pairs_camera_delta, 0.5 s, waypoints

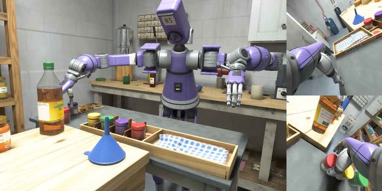R -391 59 1003, -2 98 18, -54 14 -83, 69, tips 15 5 124, 21 89 125, 3 89 125, -13 89 122. L 360 28 842, -6 99 10, 39 -7 92, 96, tips 15 12 123, 21 -106 124, 4 -106 125, -12 -107 121. Base. Camera 333, 3 -98 -18

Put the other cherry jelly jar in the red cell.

R: position x=+0 y=+11 z=+2 rotation rx=+0.0 ry=+0.0 rz=+0.1 grip=-1 thumb thumb_x=+0 thumb_y=+3 thumb_z=+0 index index_x=+0 index_y=-2 index_z=+0 middle middle_x=+1 middle_y=-2 middle_z=+0 ring ring_x=+0 ring_y=-2 ring_z=+0 | L: position x=+0 y=+0 z=+0 thumb thumb_x=+0 thumb_y=+0 thumb_z=+0 index index_x=+0 index_y=+0 index_z=+0 middle middle_x=+0 middle_y=+0 middle_z=+0 ring ring_x=+0 ring_y=+0 ring_z=+0 | base forward=+0 left=+0 turn_left=+0.0
